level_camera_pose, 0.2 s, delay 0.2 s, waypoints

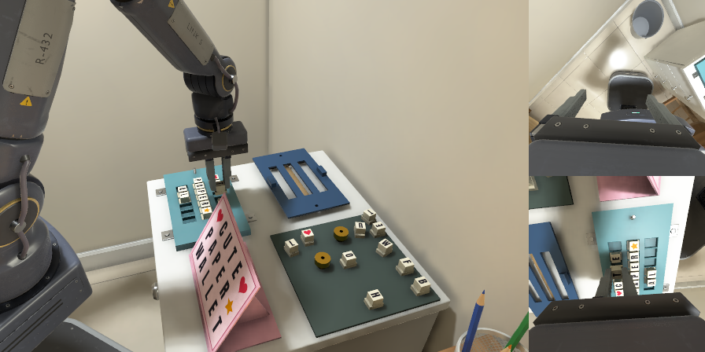R -92 449 611, 0 100 -1, -96 -1 -30, 17. L -532 268 793, 0 100 0, 89 0 -46, 110. Base. Camera 1226, 0 58 82, 100 1 0
R477612403500600499404499470017 L367567448500600500589500454110 B500500500

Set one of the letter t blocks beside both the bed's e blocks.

R477613403500600500404499470013
